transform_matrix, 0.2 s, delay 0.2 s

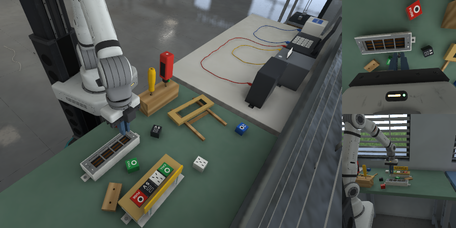R 406 -266 110, 0 0 -100, 23 97 0, 8. Camera 690 -591 631, -25 64 -72, 90 43 7
matrix: -0.974 0.227 0.000 0.406 0.227 0.974 0.003 -0.266 0.000 0.003 -1.000 0.110; gripper: 0.008

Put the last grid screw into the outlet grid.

matrix: -0.974 0.227 -0.001 0.393 0.227 0.974 0.009 -0.230 0.004 0.009 -1.000 0.078; gripper: 0.000
